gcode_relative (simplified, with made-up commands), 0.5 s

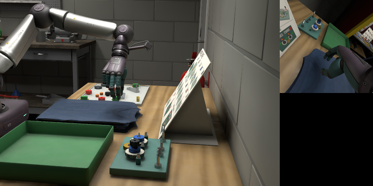R 525 80 117, 0 0 -100, -14 -99 0, 35, tips 15 22 124, 24 72 126, 6 72 125, -10 40 66, -21 39 60. Base. Camera 735 -1097 412, -11 97 -24, 99 12 2

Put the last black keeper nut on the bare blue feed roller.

G91 G1 X-43.3 Y135.4 Z-12.8 A0.1 B0.1 C14.3 S35.2
